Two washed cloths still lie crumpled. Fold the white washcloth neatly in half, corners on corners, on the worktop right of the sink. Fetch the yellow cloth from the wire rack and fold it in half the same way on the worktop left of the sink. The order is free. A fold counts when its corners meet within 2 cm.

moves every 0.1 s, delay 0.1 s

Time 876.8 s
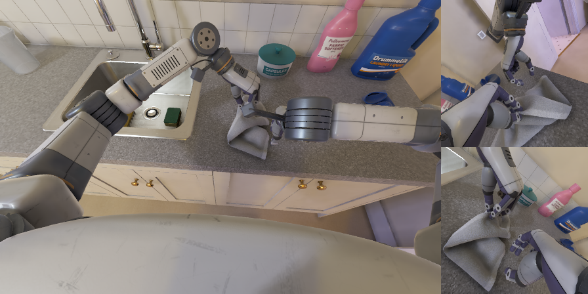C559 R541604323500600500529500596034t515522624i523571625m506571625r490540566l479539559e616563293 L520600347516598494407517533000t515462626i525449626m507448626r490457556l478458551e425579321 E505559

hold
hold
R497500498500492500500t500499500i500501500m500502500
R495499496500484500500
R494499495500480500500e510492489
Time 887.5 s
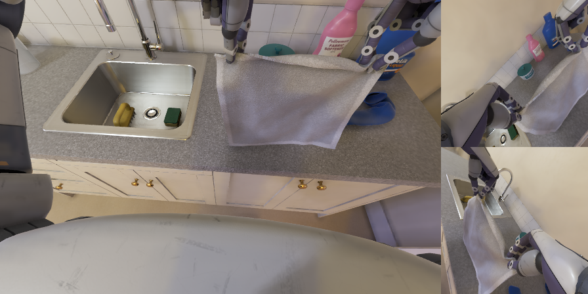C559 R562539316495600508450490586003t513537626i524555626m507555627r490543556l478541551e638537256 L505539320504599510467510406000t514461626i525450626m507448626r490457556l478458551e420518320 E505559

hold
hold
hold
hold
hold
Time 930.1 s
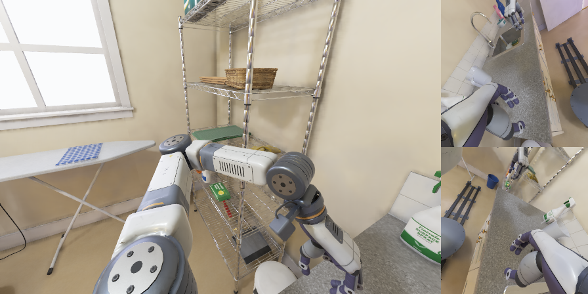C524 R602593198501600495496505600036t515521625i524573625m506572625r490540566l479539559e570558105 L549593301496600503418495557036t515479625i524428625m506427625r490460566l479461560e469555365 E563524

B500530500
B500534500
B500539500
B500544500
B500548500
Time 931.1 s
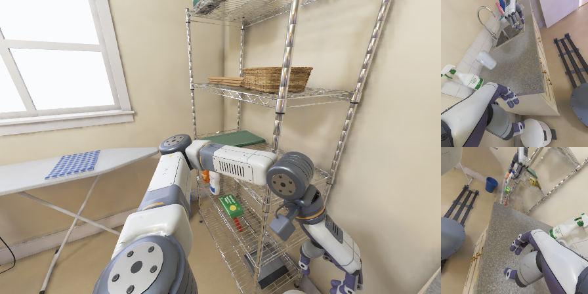C524 R602593198501600495496505600036t515521625i524573625m506572625r490540566l479539559e570558105 L550593301496600503418495557036t515479625i524428625m506427625r490460566l479461560e469555364 E563524

B500569499
B500572500
B500574500
B500575500
B500578499
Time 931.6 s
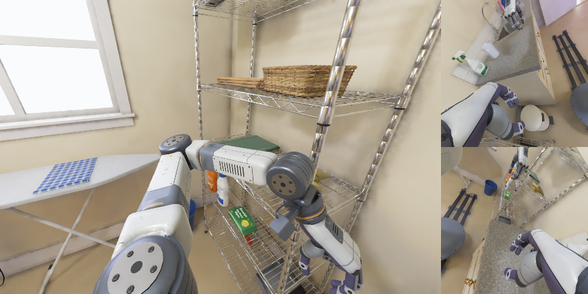C524 R602593198501600495496505600036t515521625i524573625m506572625r490540566l479539559e570558105 L550593300496600503418495557036t515479625i524428625m506427625r490460566l479461560e469555364 E563524

B499579500
B499579500
B500579500
B500581499
B500579499
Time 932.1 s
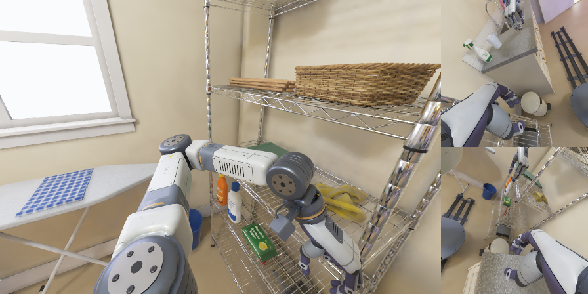C524 R602593198501600495496505600036t515521625i524573625m506572625r490540566l479539559e570558105 L550593301496600503418495557036t515479625i524428625m506427625r490460566l479461560e469555364 E563524

B500578500
B500579500
B499577500
B499574500
B500572500
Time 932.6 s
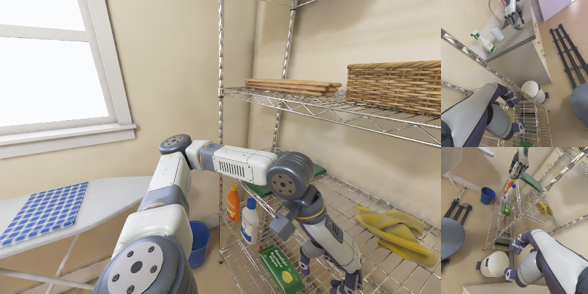C524 R602593197501600494496506600036t515521625i524573625m506572625r490540566l479539559e570558104 L550593300496600503418495557036t515479625i524428625m506427625r490460566l479461560e469555364 E563524

B500572499
B500569499
B500566500
B500562500
B499558500
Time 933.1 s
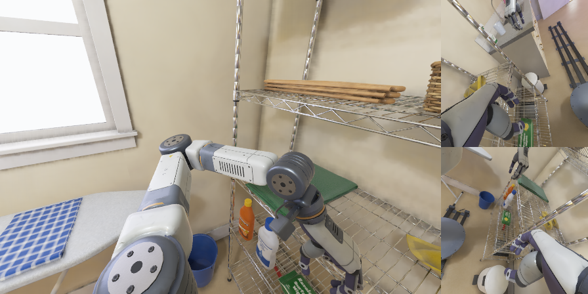C524 R602593197501600494496506600036t515521625i524573625m506572625r490540566l479539559e570558104 L550593300496600503418495557036t515479625i524428625m506427625r490460566l479461560e469555364 E563524

B499555500
B500552500
B500548500
B500543500
B500539500
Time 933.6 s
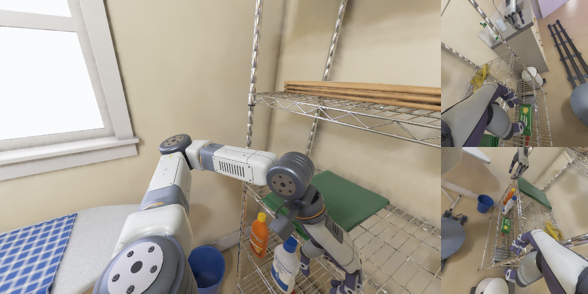C524 R602593197501600494496506600036t515521625i524573625m506572625r490540566l479539559e570558104 L550593300496600503418495557036t515479625i524428625m506427625r490460566l479461560e469555364 E563524

B500534499
B500529499
B500523500
B499518500
B500513500
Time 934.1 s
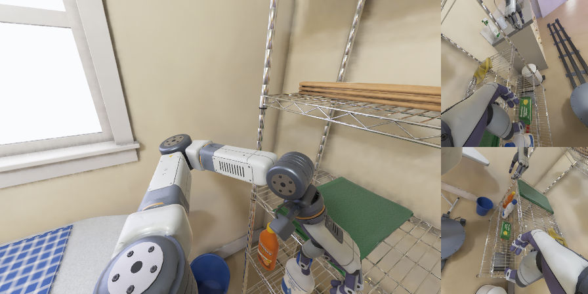C524 R602593197501600494496506600036t515521625i524573625m506572625r490540566l479539559e570558104 L550593300496600503418495557036t515479625i524428625m506427625r490460566l479461560e469555364 E563524

B500509500
hold
hold
hold
hold
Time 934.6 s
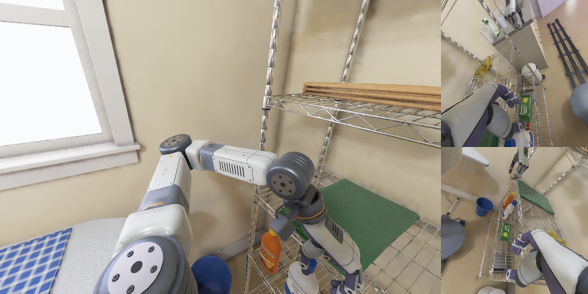C524 R602593198501600495496506600036t515521625i524573625m506572625r490540566l479539559e570558105 L550593300496600503418495557036t515479625i524428625m506427625r490460566l479461560e469555364 E563524

hold
hold
E498500
E483503
E457509
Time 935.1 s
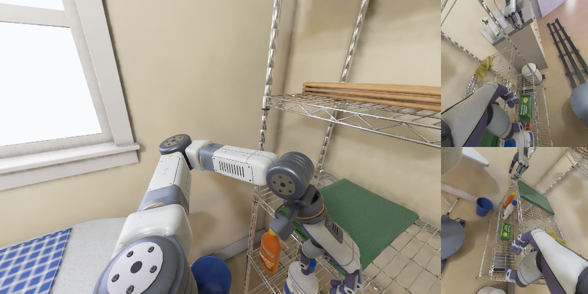C524 R602593199501600495494505600036t515521625i524573625m506572625r490540566l479539559e572558106 L549593301496600503417495556036t515479625i524428625m506427625r490460566l479461560e467555364 E562524

E423516
E391522
E364527
E347530
E341532
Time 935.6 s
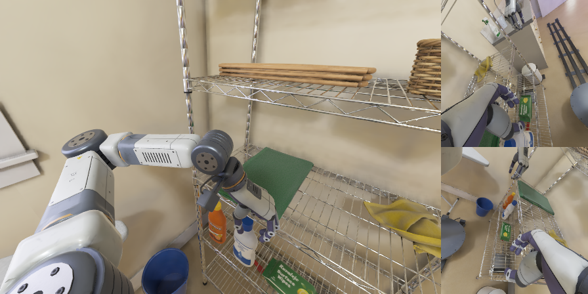C530 R602590256503600496444505583036t515521625i524573625m506572625r490540566l479539559e624556161 L504590317495600501400495505036t515479625i524428625m506427625r490460566l479461560e402553329 E531530

E347531
E363527
E389522
E423515
hold
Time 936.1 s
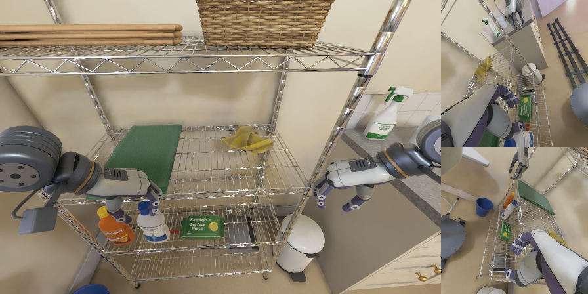C538 R562588316505600499404505529036t515521625i524573625m506572625r490540566l479539559e639553255 L447587301496600497419495441036t515479625i524428625m506427625r490460566l479461560e360550246 E492538

hold
hold
hold
hold
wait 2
L507500521503497497500
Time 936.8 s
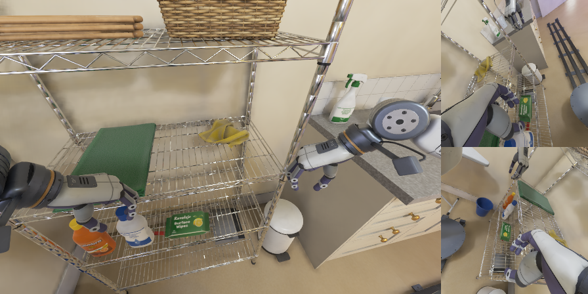C539 R556587320505600499403505523036t515521625i524573625m506572625r490540566l479539559e636553264 L442587297496600497423495436036t515479625i524428625m506427625r490460566l479461560e359550237 E489539

L515500542506494494500
L520500557507492493500
L520500558508492493500
L520500557508492492500e513503538
L520500555509492492500e515502536
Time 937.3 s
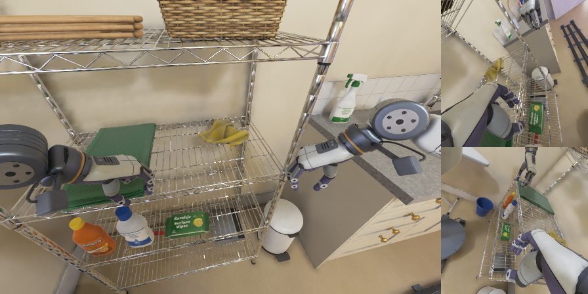C539 R556587320506600499403506523036t515521625i524573625m506572625r490540566l479539559e636552264 L450587318505600506430508429036t515479625i524428625m506427625r490460566l479461560e364551253 E489539

L520501556509492492500
L520502557509492492500
L520502558508492493500
L520504557509492493500
L520505556509492494500
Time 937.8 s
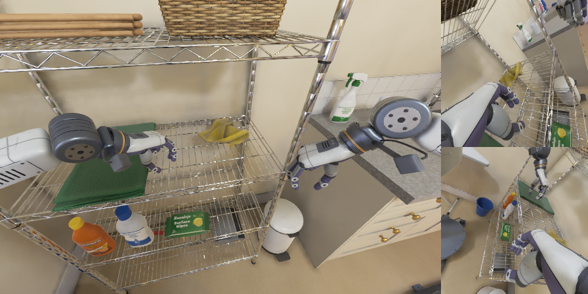C539 R556586320506600499403506522036t515521625i524573625m506572625r490540566l479539559e636553265 L460587346515597520442525423036t515479625i524428625m506427625r490460566l479461560e373554271 E489539

L520506556509492495500
L519507557509492495500e528515532
L519509558509492495500e530515531
L519510557509493495500
L519511556509493496500
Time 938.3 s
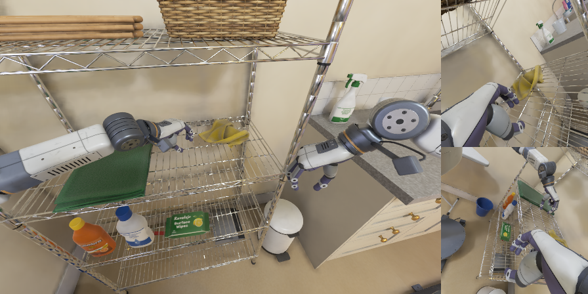C539 R556587320505600499403506523036t515521625i524573625m506572625r490540566l479539559e636553264 L470591374520591535454541421036t515479625i524428625m506427625r490460566l479461560e386562286 E489539

L519510556509492495500
L518511554509491495500
L517517549
L514520540
L508515525
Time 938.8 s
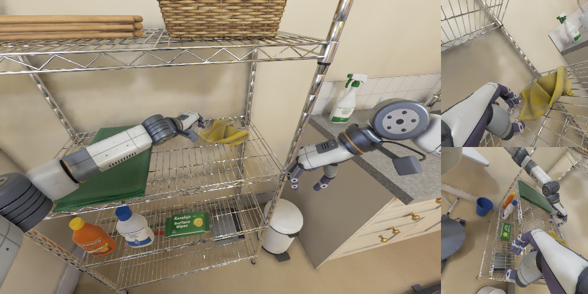C539 R556587320506600499403506523036t515521625i524573625m506572625r490540566l479539559e636553264 L479597399521585548466552422036t515479625i524427625m506427625r490460566l479461560e405571297 E489539

hold
hold
hold
hold
L500502501500499500500t500505500i500495500m500495500
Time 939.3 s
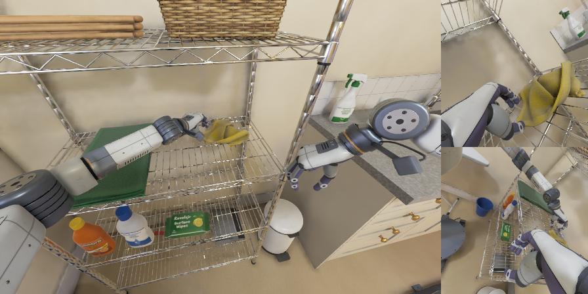C539 R556587320505600499403506523036t515521625i524573625m506572625r490540566l479539559e637553265 L480600404521585548466553422036t515479625i524427625m506427625r490460566l479461560e408572299 E489539

L501504501499498500500
L502505501498498501500
L503505501498498501500t500502500
L503506502498498501500
L502507502497498501500
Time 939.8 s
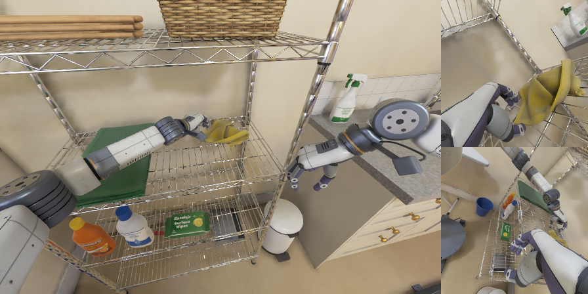C539 R556587320505600499403505523036t515521625i524573625m506572625r490540566l479539559e637553265 L481602404519586547468551420046t515484625i524423625m506422625r490460566l479461560e410573299 E489539

L502506502497498501500
L501505501498498501500e504495503
L501506501e503498502
L500505501e502501501
L500507501
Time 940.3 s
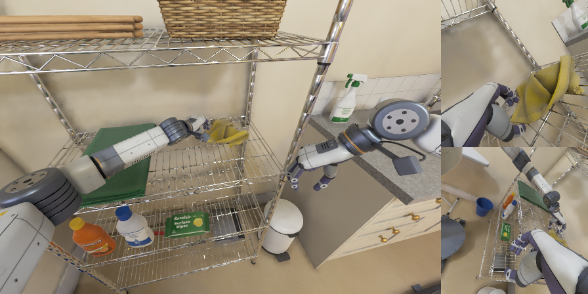C539 R556587320505600499403505523036t515521625i524573625m506572625r490540566l479539559e636553265 L481604405517588545469548418046t515484625i524423625m506422625r490460566l479461560e412572300 E489539

L500507502
L500500500
Lt500502500
Lt500503500
hold
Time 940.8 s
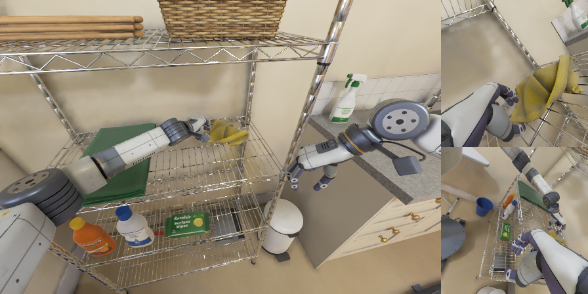C539 R556587320505600499403505523036t515521625i524573625m506572625r490540566l479539559e636553264 L482605405517588544469547418046t515483624i524423625m506422625r490460566l479461560e412572300 E489539

hold
hold
L500493502498502502500t500498500i500502500m500502500
L499487503496504505500t500495500i500505500m500505500
L499487506494508509500
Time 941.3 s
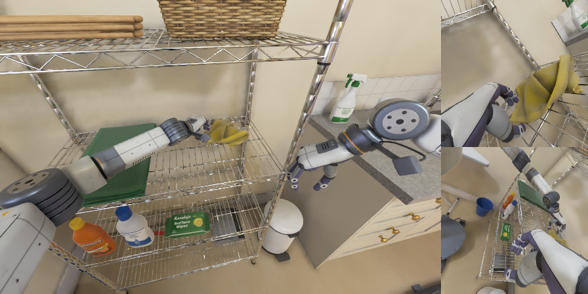C539 R556587320505600499403506523036t515521625i524573625m506572625r490540566l479539559e637553264 L481604405516589543467546417045t515483624i524423625m506423625r490460566l479461560e412569301 E489539

L500494506492511512500t500495500i500505500m500505500
L501498508491512513500t500496500i500504500m500504500
L501499509491512513500t500499500i500501500m500501500
L501500509491513513500t500495499i500503499m500503499r500500499l500500499
L502500509491513513500t500501500i500501500m500501500r500500501l501500500
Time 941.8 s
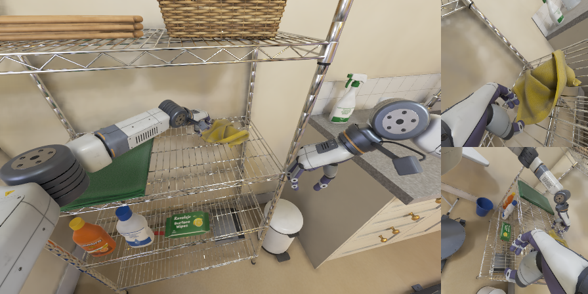C539 R556587320506600499403506523036t515521625i524573625m506572625r490540566l479539559e636553264 L481601408504596529446526420033t515477624i524430625m506429625r490460566l479461560e424559306 E489539

L502501507492512513500t500495499i500503499m500503499r500500499
L502502506493511512500t501491498i499505499m500504499r500500497l500499498
L501505505494509509500t500501500i500499500m500499500r500500501l500500501
L501509503t500503501i500498501m500498501r500500501l500500501
L499513502499501502500
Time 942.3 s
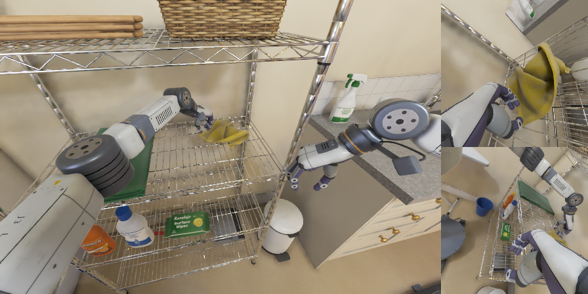C539 R556587320506600499403506523036t515521625i524573625m506572625r490540566l479539559e636553265 L481603411491598517429506430025t515472623i523433625m506432624r490460565l479461559e449557308 E489539

L497515502
L498512501
L499507500
hold
hold
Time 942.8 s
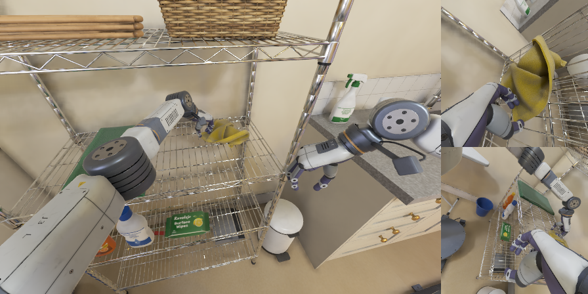C539 R556587320505600499403505523036t515521625i524573625m506572625r490540566l479539559e637553264 L481608411490598517429505430030t515476624i523431625m506430625r490460566l479461560e452558308 E489539

hold
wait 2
L499502500
hold
L499503501
Li501500500
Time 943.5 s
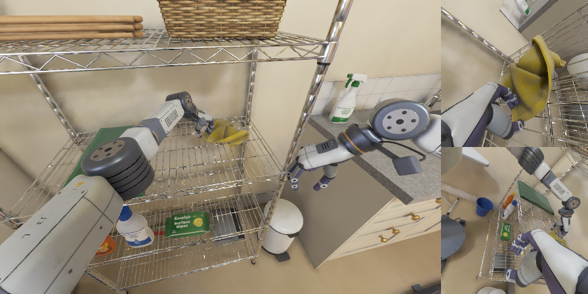C539 R556587320505600499403505523036t515521625i524573625m506572625r490540566l479539559e636553265 L481608411490598517429505430030t515476624i523431625m506430625r490460566l479461560e452558308 E489539

L500502500
hold
hold
Li500499500
Lt500495500i500505500m500505500
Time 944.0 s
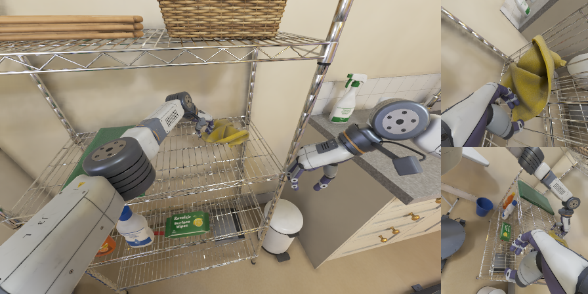C539 R556587320505600499403505523036t515521625i524573625m506572625r490540566l479539559e637553265 L481608411490598517429505430030t515476624i524431625m506430625r490460566l479461560e452558308 E489539

hold
L500503500m500505500
Lt500496500i500505500m500505500
Lt500496500i500505500m500505500
Lt500496500m500505500
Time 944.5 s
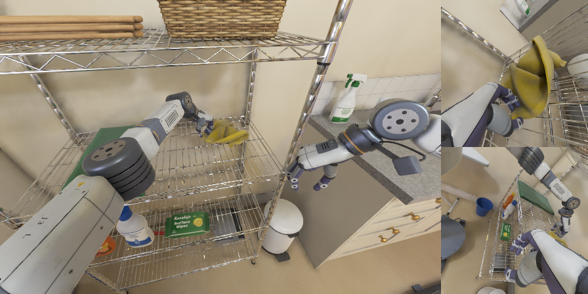C539 R556587320505600499403505523036t515521625i524573625m506572625r490540566l479539559e636553265 L481608411490598517429505430016t515469624i524438625m506438625r490460566l479461560e452558308 E489539

Lt500496500i500505500m500505500
Lt500496500i500505500m500505500
Lt500496500i500505500m500505500
Lt500496500i500505500m500505500
Lt500495500i500505500m500505500
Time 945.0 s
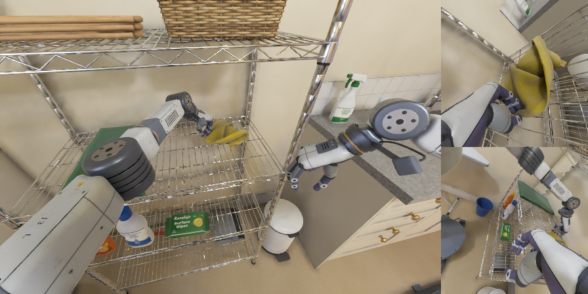C539 R556587320505600499403505523036t515521625i524573625m506572625r490540566l479539559e636553265 L481608411490598517429505430004t515464625i524445625m506445626r490460566l479461560e452558308 E489539

Lt500495500i500505500m500506500
Lt500494500i500506500m500506500
Lt500492499i499501499m500506499
Lt501491497i499504498m499505497
Lt501484495i498507498m499508496r500500498l500500498
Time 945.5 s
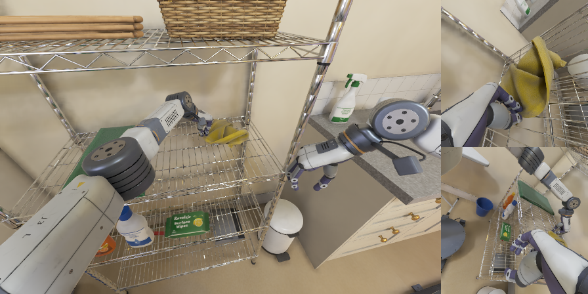C539 R556587320505600499403505523036t515521625i524573625m506572625r490540566l479539559e636553265 L481608411490598517429505430000t515464626i524450626m507449627r490460566l479461560e452558308 E489539

Lt502479493i498509497m498511495r500500497
Lt502478493m499511495l501500497
Lr500500497l501499497
Lr500500497
Lr500500497l500500498
Lr500500497l500500498
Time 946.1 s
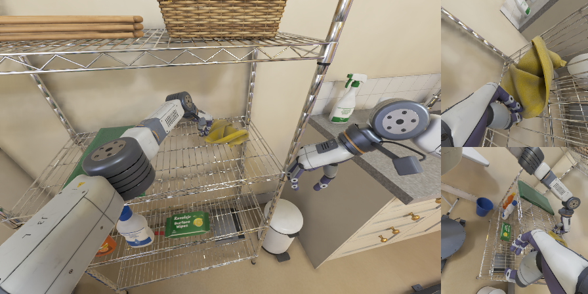C539 R556587320505600499403505523036t515521625i524573625m506572625r490540566l479539559e636553265 L481608411490598517429505430000t515463626i525450626m508450627r490460561l479460555e452558308 E489539

Ll500500498
L500502501r500499497l500499498
L498495499l500499498
L497489494l500499498
L495485491r499499499
L494484489l500499499
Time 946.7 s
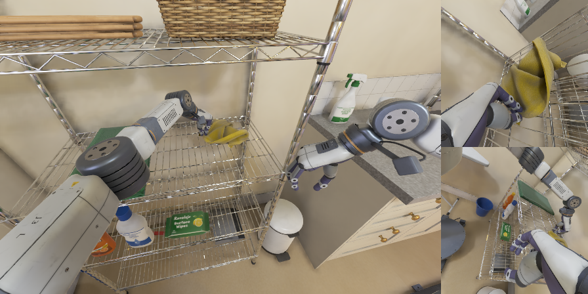C539 R555587320505600499403505523036t515521625i524573625m506572625r490540566l479539559e636553264 L480605410490598517429505430000t515463626i525450626m508450627r490459557l478459552e441558308 E488539

L495482484500500499500r499499499
L495482474500500498500r500499499
L493485465499500497500r500498499
L491487455499500495500e439493484
L491489447498500494500e439494478
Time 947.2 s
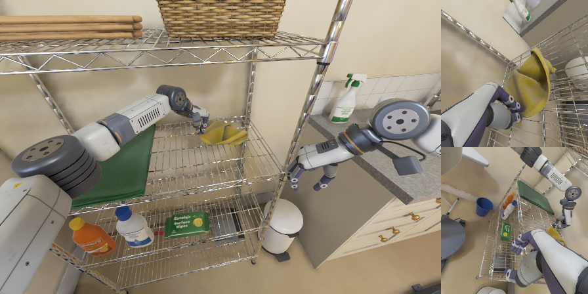C539 R556587320505600499403505523036t515521625i524573625m506572625r490540566l479539559e636553264 L477598398492598517430506429000t515463626i525450626m508449627r490457556l478458551e417556304 E488539

L491490441498500494500e441493474
L492491439498501494500
L492490440498501494500
L492490441498500494500
L491490441498500494500e461497469
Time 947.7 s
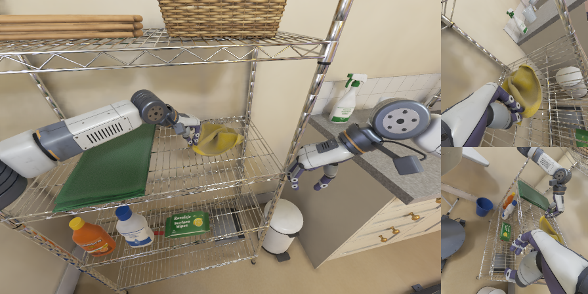C539 R556587320505600499403505523036t515521625i524573625m506572625r490540566l479539559e636553264 L473592370502599515430512429000t515463626i525450626m508449627r490457556l478458551e391554291 E489539

L491489441498500494500e463496467
L490486442498500494500
L490483443498500494500
L489477446
L488472449499499498500
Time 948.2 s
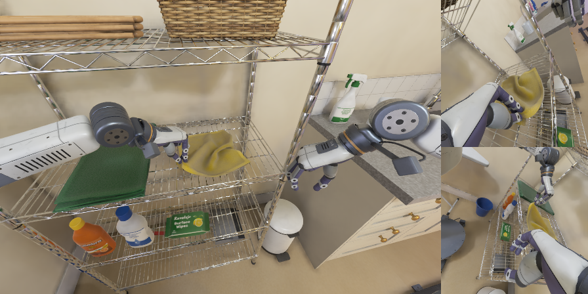C539 R556587320505600499403505523036t515521625i524573625m506572625r490540566l479539559e637553264 L469586342511598513432517428000t515463626i525450626m508449627r490457556l478458551e375552274 E489539

L487465453
L487462455499498500500e482481469
L487458457499498500500e486477470
L487456460499498500500
L488451467501497499500
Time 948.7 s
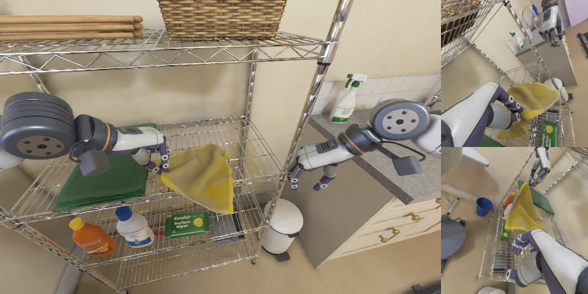C539 R556587320505600499403505523036t515521625i524573625m506572625r490540566l479539559e637553264 L462569320512598513435518426000t515463626i525450626m508449627r490457556l478458551e367543259 E489539

L490447475503496498500
L492442485505494497500
L495440492506494496500
L496439497506493495500e503478495
L497439498506493495500e505476497
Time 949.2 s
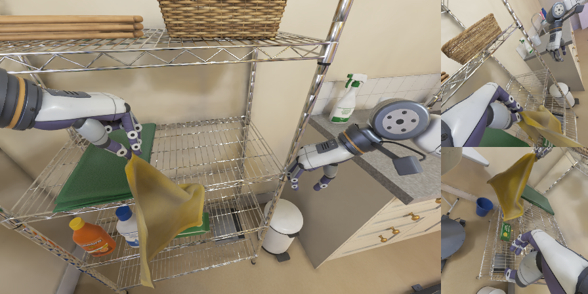C539 R556587320505600499403505523036t515521625i524573625m506572625r490540566l479539559e637553265 L458543311515597521443526422000t515463626i525450626m508449627r490457556l478458551e366535253 E489539

L496438498507493495500e507476498
L497442498507494495500e507478499
L498461499e505485500
L499483500502498499500e503493501
hold
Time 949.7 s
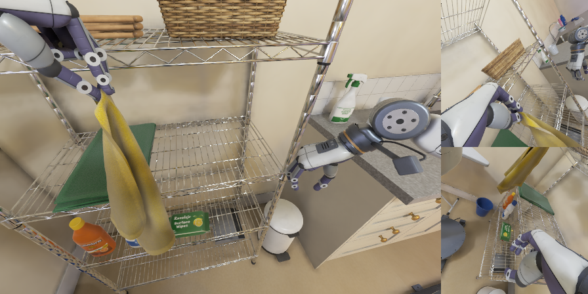C539 R556587320505600499403505523036t515521625i524573625m506572625r490540566l479539559e636553265 L457518310519593531452537420000t515463626i525450626m508449627r490457556l478458551e369526253 E489539

hold
L500500500
hold
hold
hold
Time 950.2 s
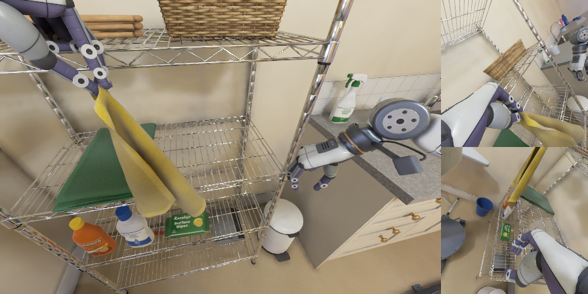C539 R556587320505600499403505523036t515521625i524573625m506572625r490540566l479539559e636553265 L457518310519593532453537420000t515463626i525450626m508449627r490457556l478458551e369526253 E489539

hold
hold
hold
hold
B500498500
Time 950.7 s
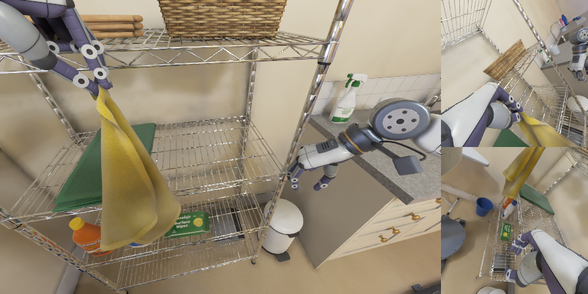C539 R556587320505600499403505523036t515521625i524573625m506572625r490540566l479539559e636553265 L457518310519593532453537420000t515463626i525450626m508449627r490457556l478458551e369526253 E489539

B500495500
B500490500
B501485500
B501479500
B500474500
